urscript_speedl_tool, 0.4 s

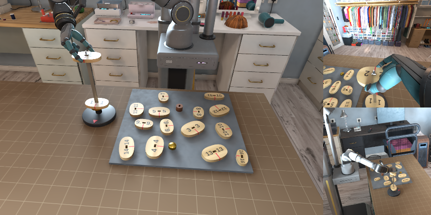R -241 292 645, 67 72 -20, -29 0 -96, 37, tips 13 6 105, 13 73 106, 5 38 52. Base. Camera 549, 1 62 79, 100 -1 0

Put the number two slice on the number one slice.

speedl(in_tool([-0.126, 0.002, 0.131, 0.00, 0.00, 0.00]), a=5)
rq_move(187)
set_thumb([0.000, 0.000, 0.000])
set_index([0.000, 0.000, 0.000])
set_middle([0.000, 0.000, 0.000])
set_base([0.000, 0.000, 0.000])
